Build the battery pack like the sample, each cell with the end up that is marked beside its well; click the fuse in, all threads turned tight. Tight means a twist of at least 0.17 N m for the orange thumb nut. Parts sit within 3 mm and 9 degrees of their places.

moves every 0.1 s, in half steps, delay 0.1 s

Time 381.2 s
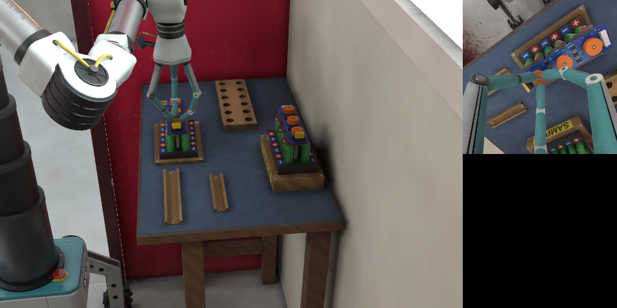C533 R465677558501600500574500567020t500483698i515506698m486508698e436614472

R498504501i503503501m497502501
R498508501
hold
hold
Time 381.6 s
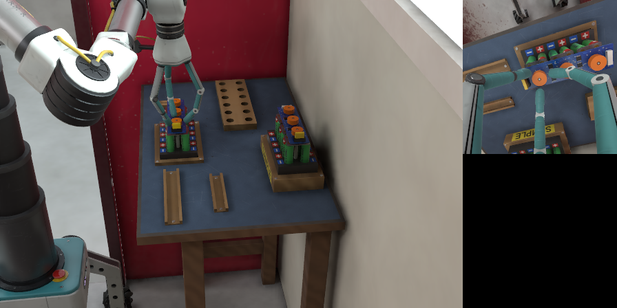C533 R465678558500600500565500576032t500477700i520511700m481512700e436613472

hold
hold
Rt500506500i495497500m504497500
hold
Rt500506500i495497500m504497500
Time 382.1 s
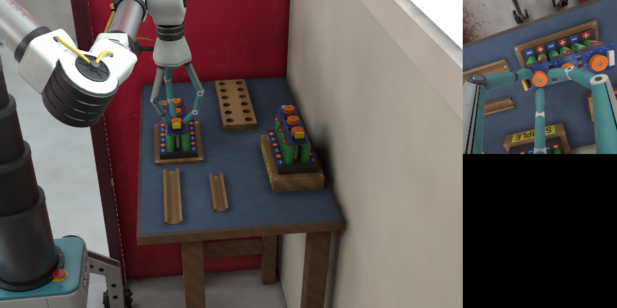C533 R465678558500600500565500576024t500482700i516509700m484509700e436614472

Rt500501500i495497500m505497500
Rt500503499i498499499m501499499
Rt500510497i489494496m510494496
Rt500518493i480489491m519489491
Rt500522491i474485488m526486488
Rt500521492
Rm526485489
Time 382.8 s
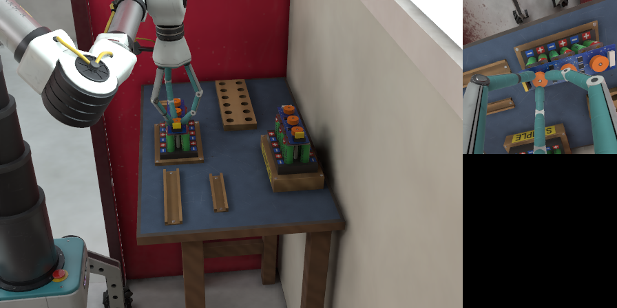C533 R465678558500600500566500576018t500486699i513508699m486508699e435614472

Rt500513496i483490493m518489493
hold
R499498504500502500500
R497498503500508500500
R498498501500516500500
R498498501500524500500
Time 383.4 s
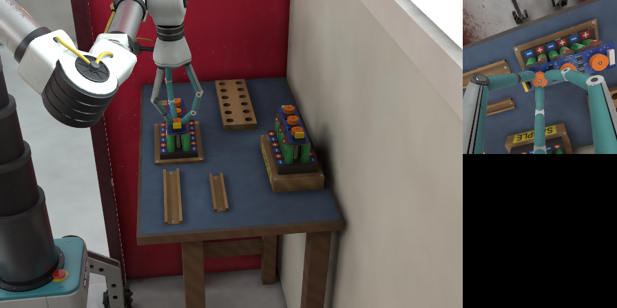C533 R465678558500600500569500573018t500485699i513507699m486508699e435614472

R498498501500528500500
R497496503500532500500
R497496503500532500500i481493493
R497498503500532500500t500516494i477492491m518485491
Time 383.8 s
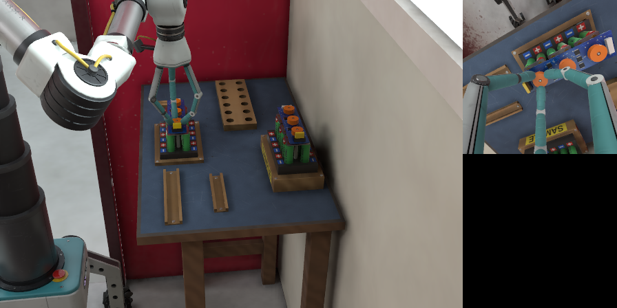C533 R465678558500600500581500559018t500485699i515505699m488510699e434616473

R497498503500532500500t500518494i474492490m520483490
R497496503500532500500t500519493i471492488m522480489
R497496503500534500500
R499496504500534500500i470494488m521478488
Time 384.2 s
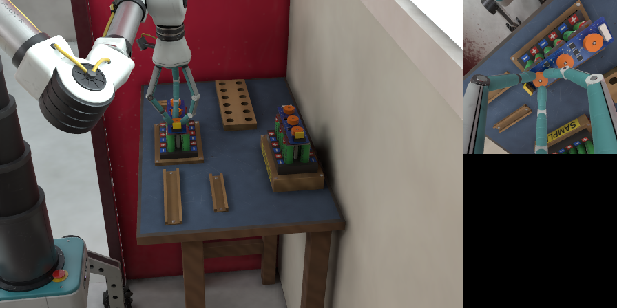C533 R465678558500600500590500543017t500486699i515504699m489511699e433618473

R499496502500530500500i469496488m520477488
R499496502500522500500i469497489m519475489
R499496502500516500500i468498489m518474489
R498498501500500500500
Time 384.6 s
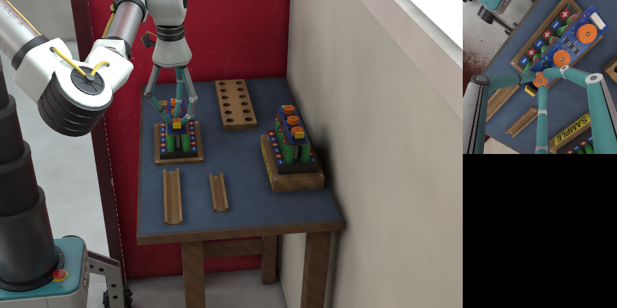C533 R465678558500600500595500530017t500486699i515503699m489512699e432619474

Ri468500488m518473488
hold
Ri467501488m517472488
hold
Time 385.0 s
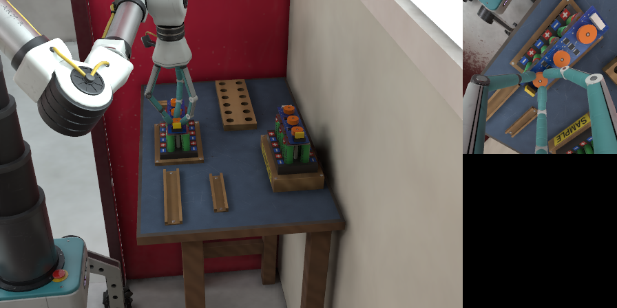C533 R465678558500600500595500532017t500486698i514504699m488511699e432619474

hold
Rt500517494i471496489m521478489
Rt500508498i486498496m510488496
Rt500499500i500501500m500499500
Ri501501500m499500500
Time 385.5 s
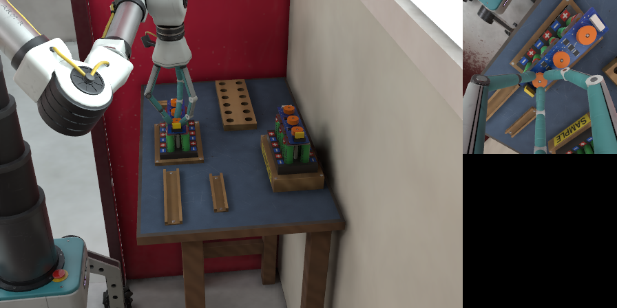C533 R465678558500600500595500532018t500485699i513506699m486510699e432619474

Rt500499500i501502500m498500500
Rt500499500i500502500m498500500
Rt500497500i501502500m497501500
Rt500496500i502503500
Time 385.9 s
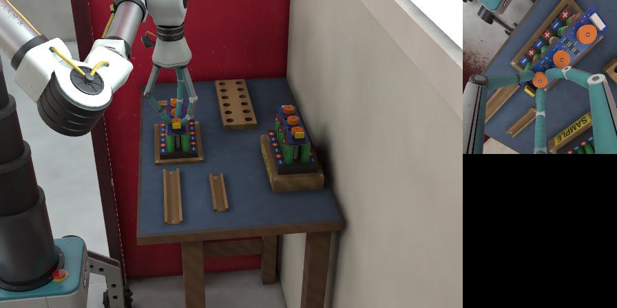C533 R465678558500600500595500532024t500483699i516508699m483511699e432619474

Rm499500500
Rt500498500i502502500
Rt500498500m499500500
R498490501i501501500
R498478501i501501500m499500500e510482492
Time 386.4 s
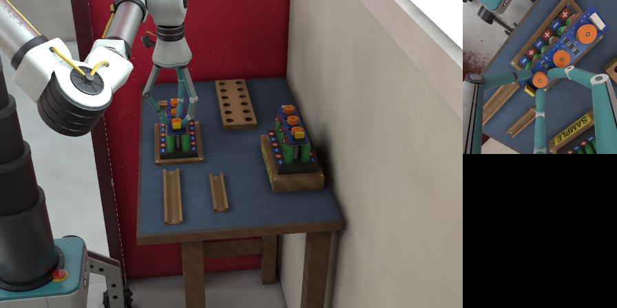C533 R465678558500600500595500532031t500478699i519511699m481512699e432619474

R497464518500512500500e528468504
R495452542500530500500e546458521
R492458575500552500500e559454548
R489472599498570499500e559466572
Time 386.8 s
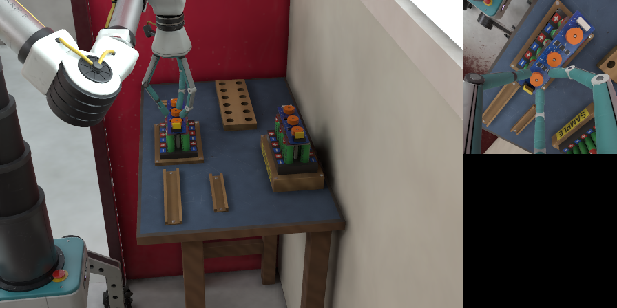C533 R464671564500600500598500517032t500478699i520511699m481511699e439613477

R488500605498576499500e550478582
R489524599500572500500e528502580
R491538570500554500500e507516556
R493540540
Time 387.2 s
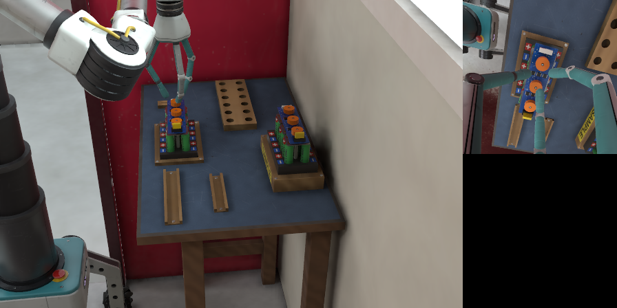C533 R463674580500600499597500476032t500478699i520511699m481511699e446612492

R496530513
hold
hold
R498500501
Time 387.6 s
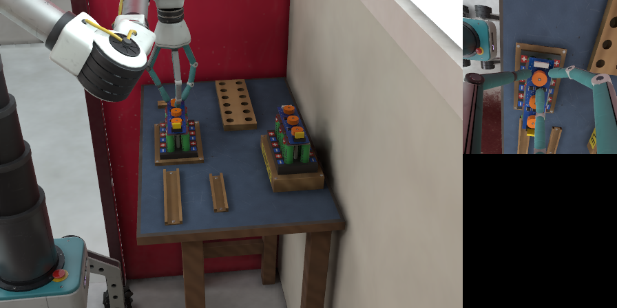C533 R463678582500600499596500471032t500478699i520511699m481511699e445614493

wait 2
Rt500502500i497499500m503498500
Rt500508500i492496500m504497500
Rt500509500i496498500m504498500
Rt500504500i496497500m504498500
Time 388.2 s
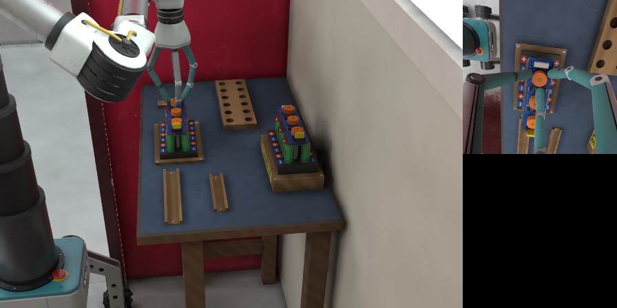C533 R463678582500600500596500471023t500483699i515509700m484509699e445614493

Rt500498500i500499500m504498500
Rt500502500i499499500m501499500
Rt500511497i489494496m510494496
Rt500518494i480489492m518490492
Ri482489492
hold
Rt500517494i480487491m519490492
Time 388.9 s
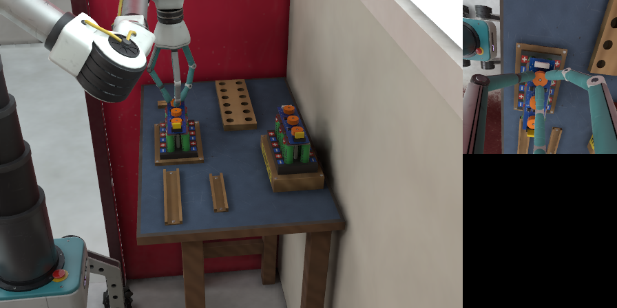C533 R463678582500600500596500472018t500485699i513508699m487507699e444614493

Rt500519493i477486490m522488491
R499498502500502500500t500521492i475484488m524487489
R499496502500508500500
R499496502500514500500
R499496502500522500500
R499498502500528500500
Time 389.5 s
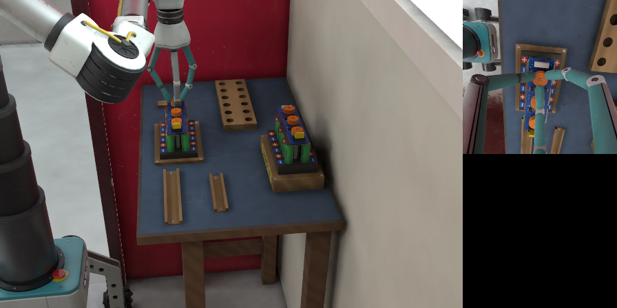C533 R463678581500600500594500465018t500485699i514508699m488508698e444615493

R499498502501532498500
R501498502501534498500i473486488m521486490
R501496504501534498500
R501496504500534500500i472488488m519484491
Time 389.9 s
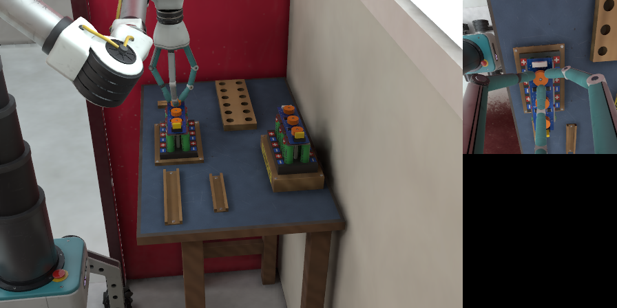C533 R462678581500600500586500448018t500485699i516506699m490509698e442617493

R501498504500534500500
R501498502500534500500i470490488m518482491
R499498502500528500500
R500498500500520500500i472493489m519479490
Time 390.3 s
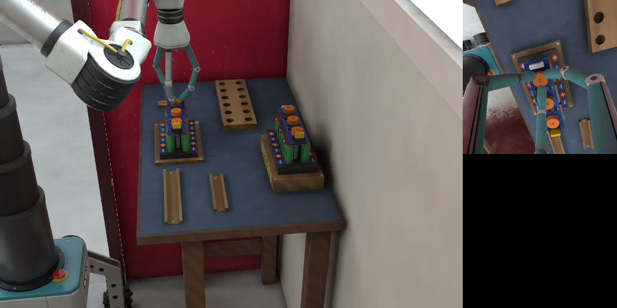C533 R463677582500600500574500433012t500489697i512503698m489509698e441619494

R496504499498514499500t500514495i479492491m519486491
R496504499498512499500t500515495i478491491m520485491e501500496
R498504499498512499500t500516494i476491490m521485490
R498504499500514500500
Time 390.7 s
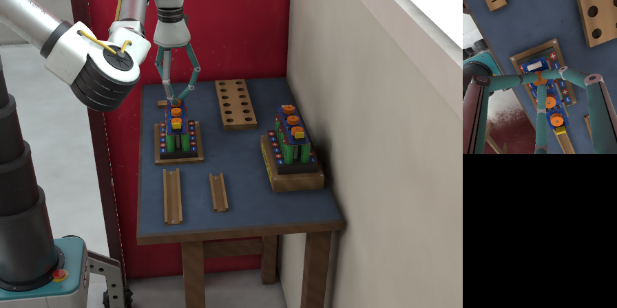C533 R463677582500600500569500428012t500489697i513502698m490509698e441619494

R498504499500520500500
R498504499500526500500
R498504499500532500500
R498504501500532500500
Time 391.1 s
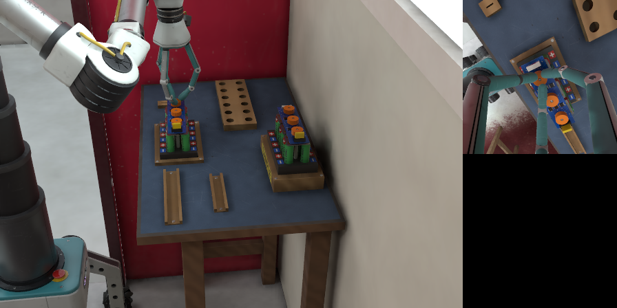C533 R463677582500600500559500419013t500489697i514501698m492511698e440621495

R499504502498526499500
R500504500498520499500
R500504500498516499500
R500504500500514500500
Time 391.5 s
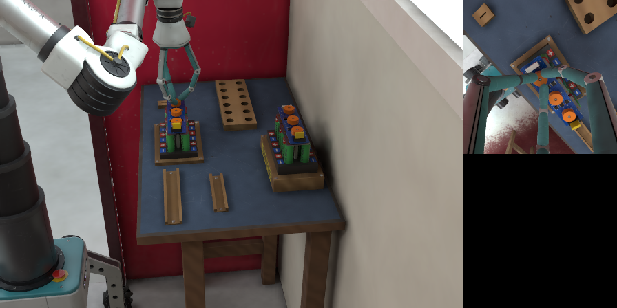C533 R463677582500600500548500412013t500489697i514500698m493512698e439622495

R500504500498514499500
R500504500498512499500
R500504500498512499500
R500504500499512502500
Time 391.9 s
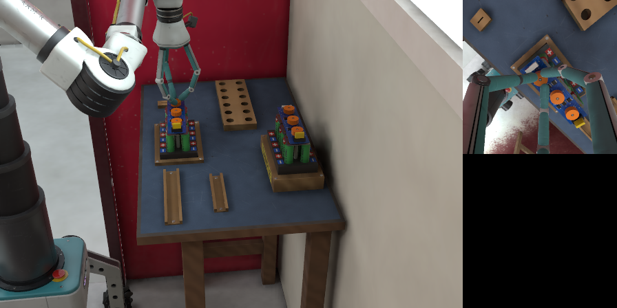C533 R463677582500600500542500409014t500489697i514499698m494513698e438623496

R500504500499514502500
R500504500498514499500
R500504500498512499500
R500504500498514499500
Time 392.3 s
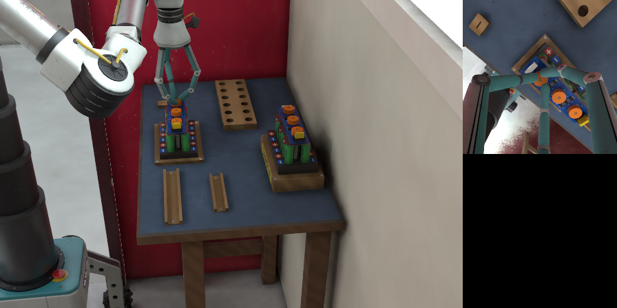C533 R463677582500600500536500407014t500490697i514499698m494514698e438624496

R500504500498520499500
R500504500498526499500
hold
hold
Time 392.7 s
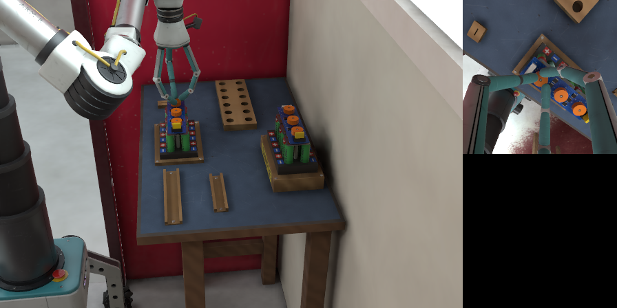C533 R463677582500600500525500403014t500490697i514498698m495515698e437625497

hold
hold
R499498498500494500500i477493491m518483491e506490493
R499494498500478500500t500507498i485497495m510488495
R499494498498438499500t500496501i499506499m497496499
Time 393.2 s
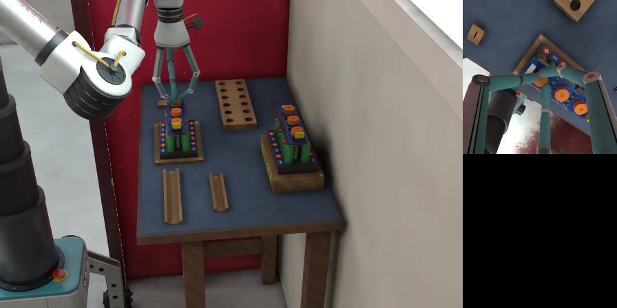C533 R463677582500600500526500403014t500490697i513495697m495515698e437624496

R498494499498398499500t500489503i508511502m489500502
R498494501500368500500t500488503i510513503m488500502e536446481
R497498503500356500500i506511503m489499502
R498498501500354500500t500498500i500506501m495498500
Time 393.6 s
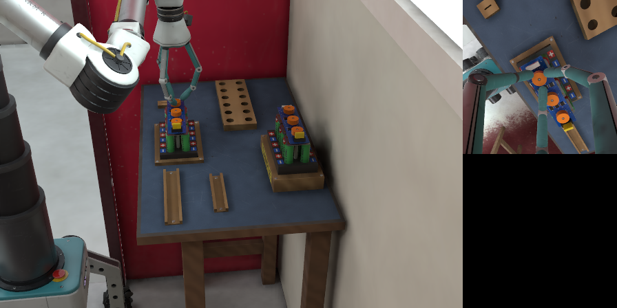C533 R463677582500600500576500435030t500478700i520507699m483513700e443617494

R498498501500354500500m499498500
R498498501500354500500i499500500e531446486
R498498501500354500500
R498498501500352500500
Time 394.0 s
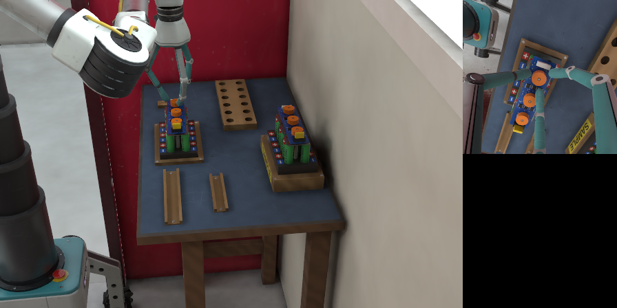C533 R463677582500600500599500516032t500478699i519512700m481511700e448608492

R498498501500352500500
R498498501500352500500
R498498501500354500500
R498498501500354500500e521452498
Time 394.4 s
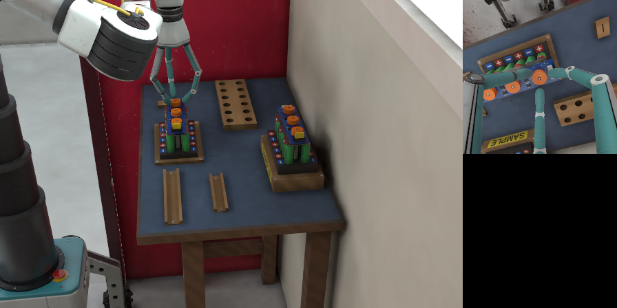C533 R463677582501600500551500586032t500478699i519512700m481511700e452600491

R498498501500362500500
R498498501500402500500
R498498501500448500500
R498502501
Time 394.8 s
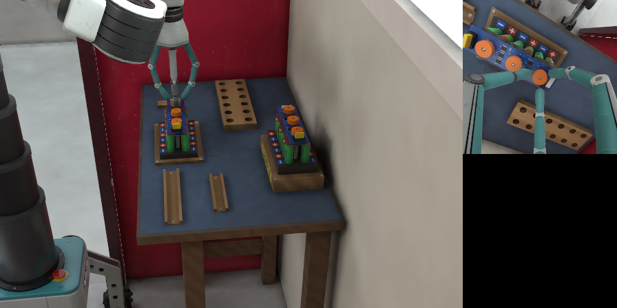C533 R463677582500600501481500598032t500478699i519512700m481511700e454595491

R498506501
R498508501
hold
hold
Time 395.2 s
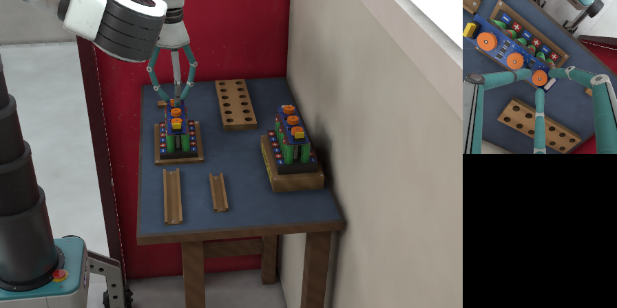C533 R463678582500600501477500597032t500478699i519512700m481511700e454595491

hold
Rt500503500i497498500m503499500
Rt500505500i495497500m505498500
Rt500505500i495497500m505497500
Rt500505500i495497500m504497500
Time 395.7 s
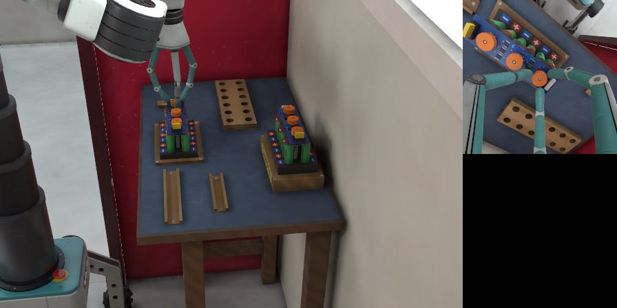C533 R463678582500600501477500597024t500481700i516510700m485509700e454595491

Rt500502500i497498499m501499500
R499498502t500509497i488493495m510494496
Rt500517493i479487490m520489491
Rt500521491i474484487m525485488
Rt500518493i477486489m522487490
Rt500513496i482490493m517490493
Ri481489492m518489492
Rt500516495i478488491m521488491
Rt500518493i476487489m524486489
R499496502498506499500t500519493i474486489m525486489
R499496502498512499500
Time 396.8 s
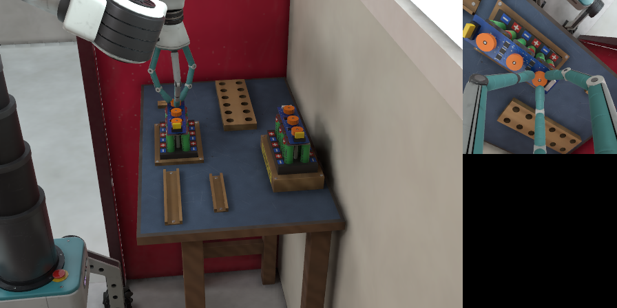C533 R463678582500600501477500597018t500484698i513508699m487508699e454595491

R499496502500520500500
R499496502500526500500
R498496501500532500500
R498496501500534500500t500515495i476490490m519486491
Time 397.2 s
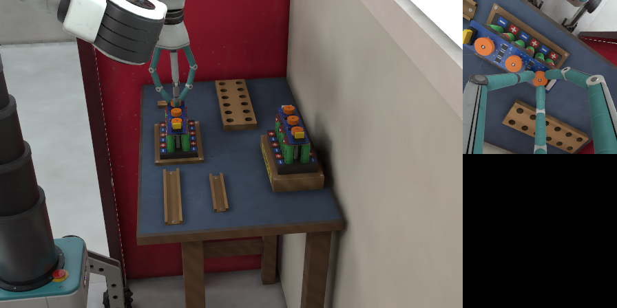C533 R463678582500600500490500599018t500485698i515507699m488509699e453597491

R498496501500534500500t500513496i477493491m516486492
R498496501500532500500t500515495i474493490m517484491
R498496501500532500500t500518494i471492488m519482490
R498496501500534500500i470489487m520481489
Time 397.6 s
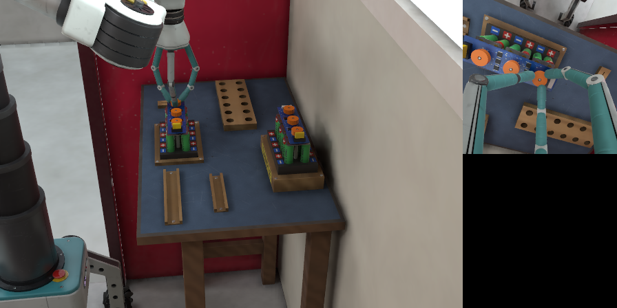C533 R463678582500600500509500600018t500484698i515507699m490510699e453598491

R498496501500534500500i470490488m519480490
R498496501498532499500i470491488m518479490
R498496501498526499500m517478490
R495496503500520500500i469493488m515476490
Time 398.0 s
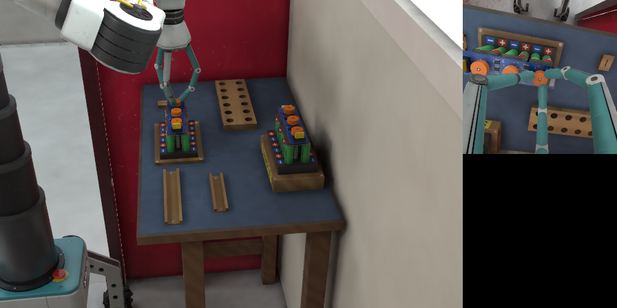C533 R463678582500600500528500596018t500484698i515506699m492511698e452600491

R496498501500516500500
R498498501500496500500i468494488m514475490
hold
Rt500515495i481488491m517486491
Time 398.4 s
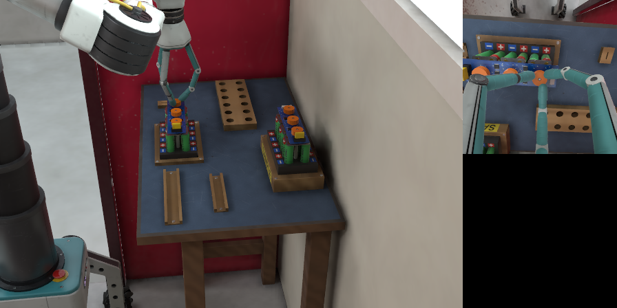C533 R463677582500600500532500595012t500487698i509506698m491509698e452600491

Ri480487490m519486490
Rt500517494i479487490m520485490
Rt500516494i480487490m519486490
R499502498498496499500t500509497i489492495m511490495
R499500498498484499500t500498501i502500500m498498500
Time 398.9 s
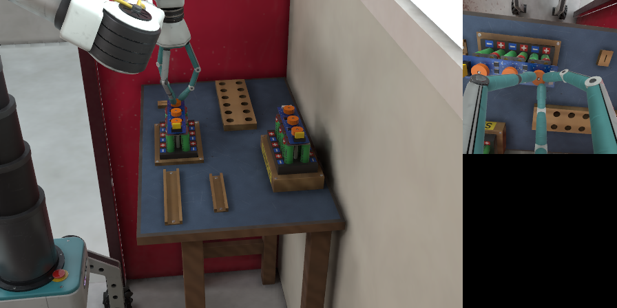C533 R463677582500600500530500595012t500487698i509506698m491509698e452600491

R499500496498458499500t500492502i510504501m490502501
R497500495498436499500t500490502i511505502m489503501
R497502495500422500500t500490502m490503502
R496500499500426500500t500497501i502501501m497501501
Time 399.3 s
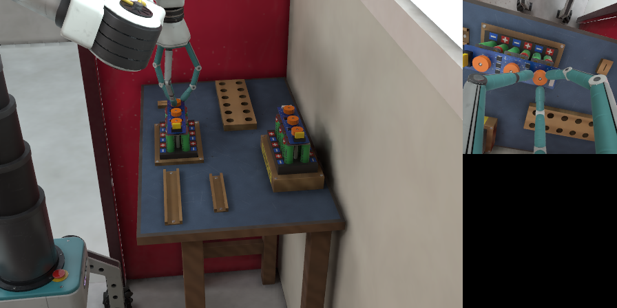C533 R463677581500600500505500600030t500478699i519511699m482511699e453598491

R498498501500450500500t500501500
R498498501m501500500
R498502501500492500500
R498508501
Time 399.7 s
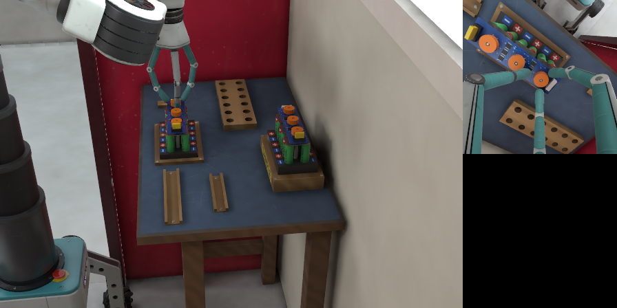C533 R463677581500600500478500597032t500478700i519511700m480511700e454596491

hold
hold
hold
Rt500502500i498499500m502499500
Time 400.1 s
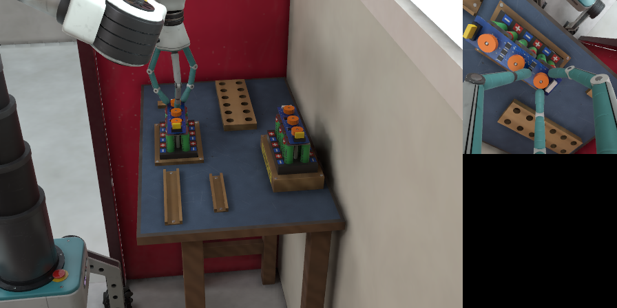C533 R463679581500600500477500597032t500478700i519511700m480511700e453596491

Rt500505500i495497500m505497500
Rt500505500i495497500m505497500
Rt500505500i495497500m505497500
Rt500501500i498499499m502499499
Rt500506497i491495496m509495496
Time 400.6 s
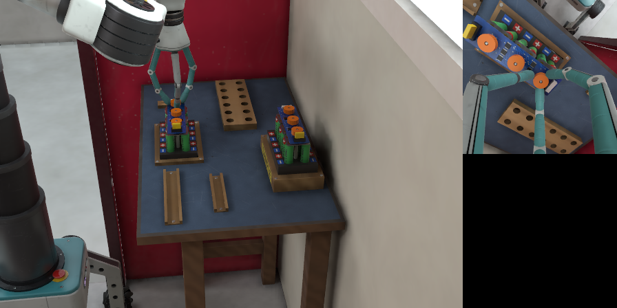C533 R463679581500600500477500597020t500485699i515508700m485508700e453596491

Rt500513495i481490492m519490492
Rt500519493i473485488m527485488
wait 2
Rm527485488
hold
Ri474487489
R499496502498504499500
R499496502498510499500
R499496502500518500500
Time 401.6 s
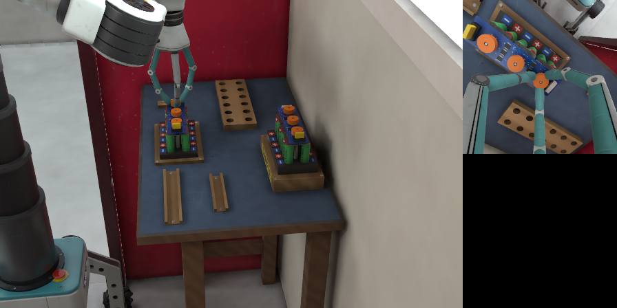C533 R463679581500600499478501598017t500487698i514507699m486508699e453597491

R498496501500526500500
R498496501500530500500
R498496501500532500500t500516494i472489488
R498496501500534500500i471490488m525483488e498504499
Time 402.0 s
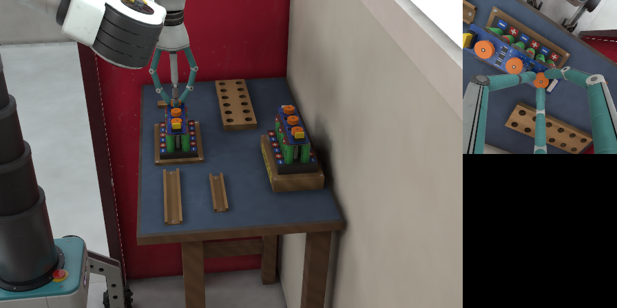C533 R463679581500600500493500600017t500487698i515505699m487510699e453598491

R498496501501534498500i470492488m523482488
R498496501501534498500
R498496501500534500500i469495488m522479488
R498496501500534500500
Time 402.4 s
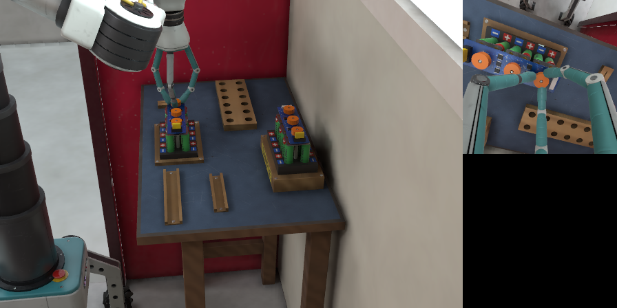C533 R463679581500600500513500599017t500487698i516503699m489511699e452599491

R497496503498534499500i468497488m520476488
R497496503498528499500i467499488m519475488
R497496503500522500500i466500488m518474489
R498496501500516500500i466502488m518473488
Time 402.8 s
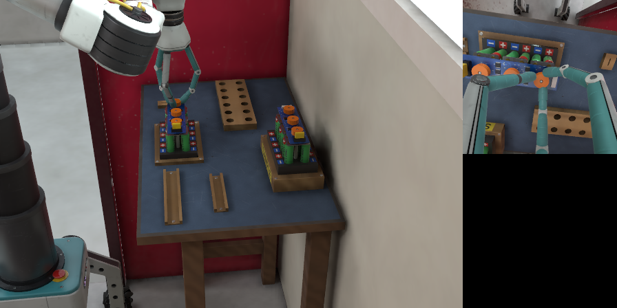C533 R463679581500600499531501595018t500487698i516502699m489512699e452601491

R498498501500496500500i465503488m517472488
hold
Ri465503488m517470488
hold
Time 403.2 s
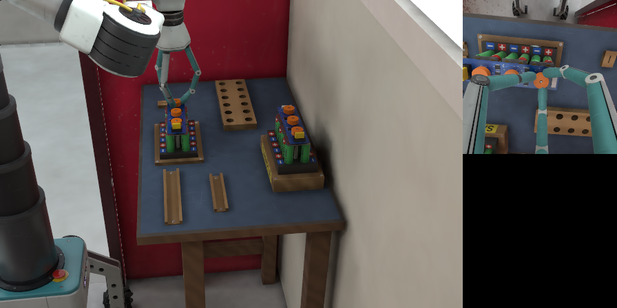C533 R463679581500600499530501595017t500487698i515503699m488512699e452601491

Rt501515495i466503488m517470488
Rt500509497i482496494m511481494
Rt500502499i496500499m502497499
Rt500499500i500501500m499501500
Rt500499500i501502500
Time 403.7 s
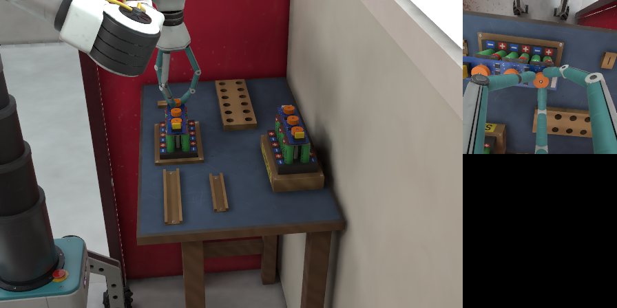C533 R463679581500600499530501596020t500486698i517502699m488513699e452601491

Rt500498500i501502500m498500500
Rt500498500i501502500m497500500
Rt500497500i502503500m496501500
Rm498501500
